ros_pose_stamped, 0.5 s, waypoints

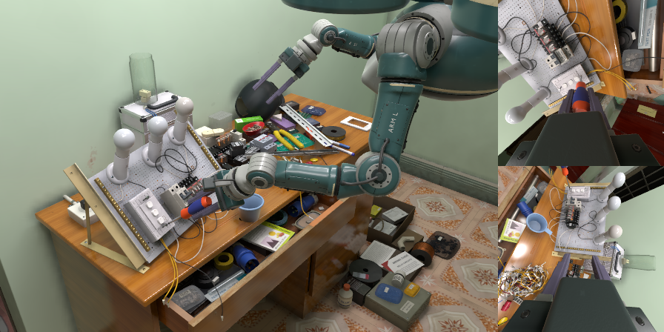R 439 96 431, 43 57 -69, 75 19 63, 42. L 346 452 278, 73 17 -66, -68 29 -67, 25. Camera -317 1025 909, 56 -65 -51, -75 -66 0
right_pose: {position: {x: 0.4392, y: 0.0961, z: 0.4312}, orientation: {x: 0.503, y: 0.771, z: 0.390, w: 0.027}}
right_gripper: {position: 0.0424}
left_pose: {position: {x: 0.3463, y: 0.4518, z: 0.2778}, orientation: {x: -0.567, y: 0.714, z: -0.178, w: 0.370}}
left_gripper: {position: 0.0252}

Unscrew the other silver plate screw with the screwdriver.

right_pose: {position: {x: 0.4393, y: 0.0962, z: 0.4311}, orientation: {x: 0.503, y: 0.771, z: 0.390, w: 0.028}}
left_pose: {position: {x: 0.3438, y: 0.4528, z: 0.2766}, orientation: {x: -0.063, y: 0.905, z: 0.060, w: 0.416}}
left_gripper: {position: 0.0000}
